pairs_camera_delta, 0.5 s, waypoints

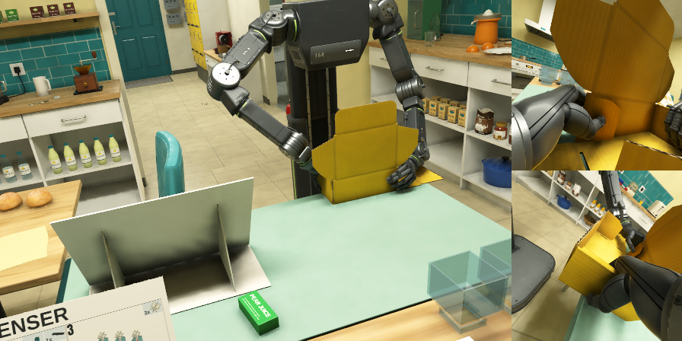R 224 57 1390, 9 88 47, 98 -17 11, 11, tips 12 27 104, 17 50 105, 3 51 103, -10 54 101, -24 55 92. L 421 30 1340, -81 57 -15, -15 4 99, 1, tips 16 -37 101, 19 -53 104, 7 -48 103, -10 -46 101, -24 -50 92. Base. Camera 636, -11 -92 -39

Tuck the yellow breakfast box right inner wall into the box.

R: position x=-1 y=+9 z=+7 rotation rx=+2.7 ry=-0.1 rz=+0.5 grip=+20 thumb thumb_x=+3 thumb_y=-10 thumb_z=+0 index index_x=+0 index_y=+16 index_z=+0 middle middle_x=+0 middle_y=+15 middle_z=+1 ring ring_x=+0 ring_y=+12 ring_z=+1 little little_x=+2 little_y=+12 little_z=+0 | L: position x=+0 y=+1 z=-1 rotation rx=+0.0 ry=+0.1 rz=+0.0 grip=-1 thumb thumb_x=+0 thumb_y=+1 thumb_z=+0 index index_x=+0 index_y=+0 index_z=+0 middle middle_x=+0 middle_y=+0 middle_z=+0 ring ring_x=+0 ring_y=+0 ring_z=+0 little little_x=+0 little_y=-1 little_z=+0 | base forward=+0 left=+0 turn_left=+0.0
